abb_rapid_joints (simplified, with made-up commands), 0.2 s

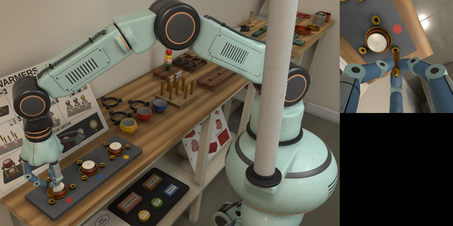R joints -56 51 64 -7 61 -60, 346 533 103, -1 0 -100, -49 87 0, 7, tips 0 -12 146, 9 6 146, -10 6 145. Torso joints 284. Base. Camera -229 873 737, 45 -70 -55, -81 -58 6
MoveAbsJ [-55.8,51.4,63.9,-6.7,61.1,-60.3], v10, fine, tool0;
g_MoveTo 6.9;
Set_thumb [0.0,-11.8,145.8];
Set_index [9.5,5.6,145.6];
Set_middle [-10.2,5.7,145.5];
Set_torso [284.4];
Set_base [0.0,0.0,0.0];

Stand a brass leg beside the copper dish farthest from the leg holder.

MoveAbsJ [-55.8,51.6,64.3,-6.7,60.0,-60.3], v30, fine, tool0;
g_MoveTo 0.0;
Set_thumb [0.0,-2.9,141.4];
Set_index [-1.2,-0.8,138.6];
Set_middle [1.7,-1.0,138.9];
Set_base [0.1,0.1,0.0];
